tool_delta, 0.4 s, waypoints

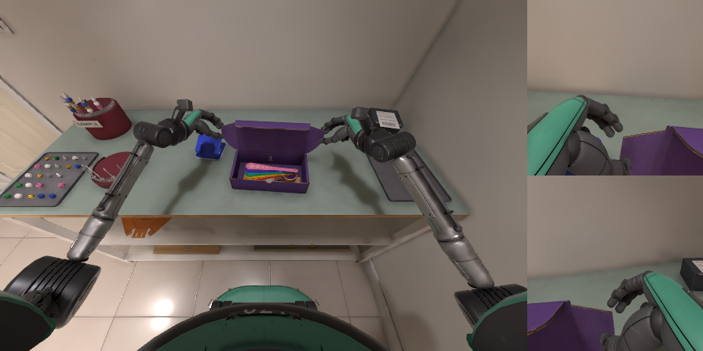R 199 373 457, -57 71 41, 41 -18 90, 34, tips 15 22 124, 24 71 125, 6 71 125, -10 40 66, -21 39 59. L -149 376 486, 64 70 30, 26 16 -95, 34, tips 15 -22 125, 23 -71 126, 6 -72 126, -10 -40 66, -22 -39 60. Base. Head 0 46. Camera 1304, 0 79 61, 100 0 0

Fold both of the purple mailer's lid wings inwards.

R507497514500499499501t500500500i500500500m500500500r500500499l500500500 L505505515500500500501t500500500i500500500m500500500r500500500l500500500 B500500500 E500500
